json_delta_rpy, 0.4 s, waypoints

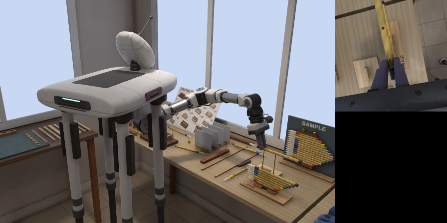R 325 -609 1010, -12 -33 -94, -94 34 0, 13. Base. Camera -1072 -856 1665, 83 45 -33, 48 -88 -1

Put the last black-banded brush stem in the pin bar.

{"arm": {"position": {"x": -0.1, "y": -0.3, "z": -41.7}, "grip": 0.00}}
